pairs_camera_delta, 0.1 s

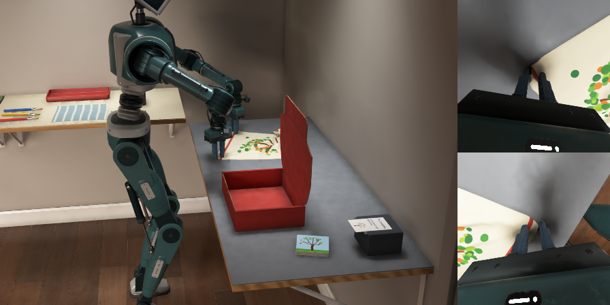R -42 12 2577, 1 92 39, -81 24 -54, 23. L 26 -100 2852, 1 93 38, 52 32 -79, 20. Base. Camera 996, -1 -93 -38

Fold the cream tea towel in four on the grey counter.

R: position x=-2 y=+3 z=-1 rotation rx=-0.5 ry=-0.2 rz=+0.5 grip=-22 | L: position x=-3 y=+4 z=+4 rotation rx=+0.7 ry=-0.3 rz=+0.5 grip=-20 | base forward=+0 left=+0 turn_left=+0.0
